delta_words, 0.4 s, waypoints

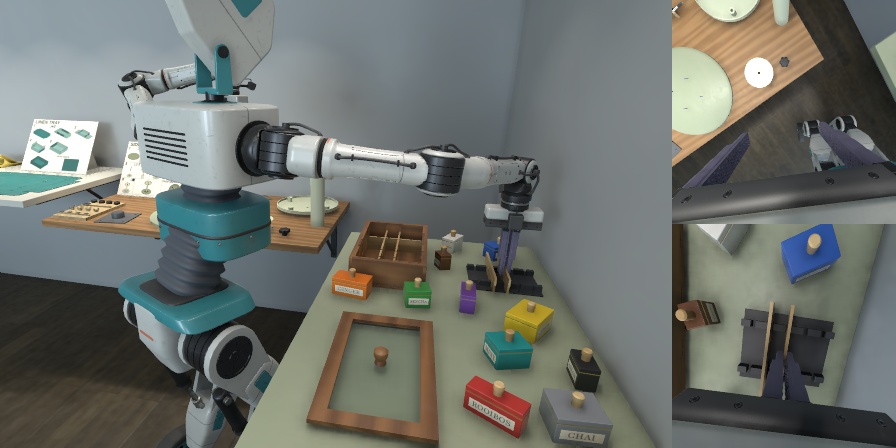R 441 444 966, 0 100 0, 98 0 -21, 5. L -348 204 1420, 0 100 0, 78 0 -62, 128. Camera 480, 1 32 95, 100 -2 0

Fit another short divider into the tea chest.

R up 10 tipaway 0 close 5 L right 0
